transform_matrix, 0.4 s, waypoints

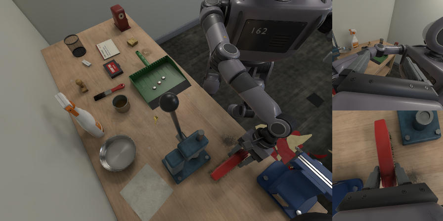R 640 -87 44, 33 -34 -88, -70 -71 1, 42. L 375 71 359, -30 -95 -7, -95 30 2, 94. Camera 811 -291 692, -45 -13 -88, -18 98 -6
right matrix: 0.630 -0.704 0.328 0.640 -0.617 -0.710 -0.339 -0.087 0.472 0.011 -0.882 0.044; gripper: 0.042
left matrix: 0.000 -0.954 -0.301 0.375 -0.073 0.300 -0.951 0.071 0.997 0.022 -0.070 0.359; gripper: 0.094

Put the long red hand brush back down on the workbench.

right matrix: 0.629 -0.704 0.330 0.639 -0.617 -0.710 -0.340 -0.085 0.474 0.011 -0.881 0.049; gripper: 0.064
